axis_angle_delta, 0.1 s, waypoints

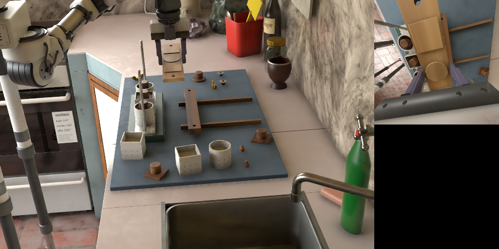R 652 27 209, 0 0 -100, 100 -1 0, 59. Base. Camera 641 -1421 767, 3 88 -48, 100 -6 -6

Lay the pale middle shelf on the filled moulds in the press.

position: -2.6 0.5 2.1; rotation: -0.09 0.41 0.91 0.4; gripper: 4.9
base: -0.1 0.0 0.0
